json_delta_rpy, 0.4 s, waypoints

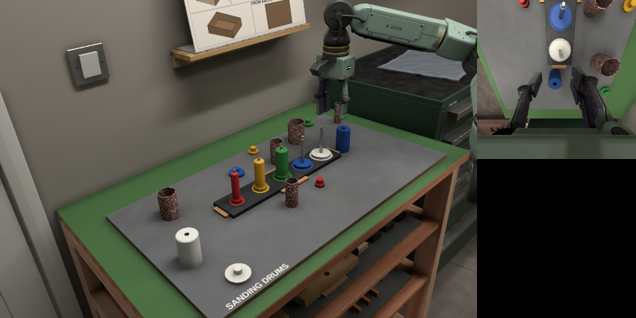R 674 -96 152, 0 1 -100, 100 0 0, 52. Base. Camera 44 733 579, 69 -54 -48, -65 -76 -7

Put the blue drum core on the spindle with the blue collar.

{"arm": {"position": {"x": -2.7, "y": -45.5, "z": -35.7}, "rotation": {"roll": -0.4, "pitch": 0.1, "yaw": 0.0}}, "base": {"forward": 0.1, "left": 0.0, "turn_left": 0.0}}
